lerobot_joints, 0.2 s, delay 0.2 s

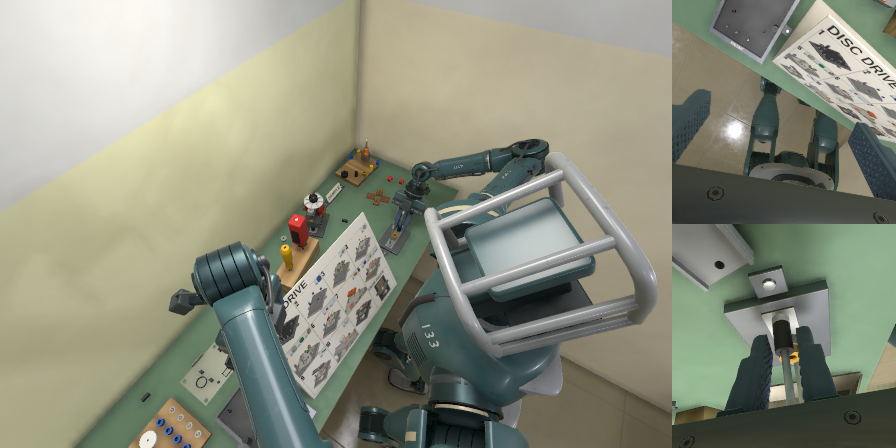R joints 79 126 -110 120 -65 58 -91, 182 -434 41, 18 47 -87, -93 36 0, 21. L joints 152 27 -121 89 -38 97 -131, 393 138 432, 0 0 -100, 0 -100 0, 110. Torso joints 366. Base. Camera 233 274 958, 15 -58 -80, -97 -23 -1
{"right_j1.pos": 79.3, "right_j2.pos": 126.2, "right_j3.pos": -110.1, "right_j4.pos": 120.2, "right_j5.pos": -65.1, "right_j6.pos": 58.0, "right_j7.pos": -91.5, "right_grip.pos": 19, "left_j1.pos": 152.2, "left_j2.pos": 27.1, "left_j3.pos": -120.8, "left_j4.pos": 88.6, "left_j5.pos": -37.7, "left_j6.pos": 97.1, "left_j7.pos": -130.5, "left_grip.pos": 100, "t1.pos": 365.5, "forward.pos": 0.0, "left.pos": 0.0, "turn_left.pos": 0.0}

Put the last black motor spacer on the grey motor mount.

{"right_j1.pos": 78.5, "right_j2.pos": 131.2, "right_j3.pos": -96.2, "right_j4.pos": 123.7, "right_j5.pos": -60.6, "right_j6.pos": 69.0, "right_j7.pos": -87.1, "right_grip.pos": 19, "left_j1.pos": 152.2, "left_j2.pos": 27.0, "left_j3.pos": -120.8, "left_j4.pos": 88.4, "left_j5.pos": -37.6, "left_j6.pos": 97.3, "left_j7.pos": -130.6, "left_grip.pos": 100, "t1.pos": 364.3, "forward.pos": 0.1, "left.pos": 0.0, "turn_left.pos": 0.0}
